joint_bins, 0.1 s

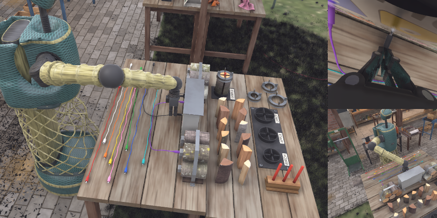R joints 118 31 42 95 -66 -57 49, 802 -193 56, 2 0 -100, -3 -100 0, 6. Torso joints 635. Base. Camera 710 -1628 1405, 2 74 -68, 100 2 5

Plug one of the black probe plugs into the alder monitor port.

127 127 128 126 129 127 127 0 128 128 128 128
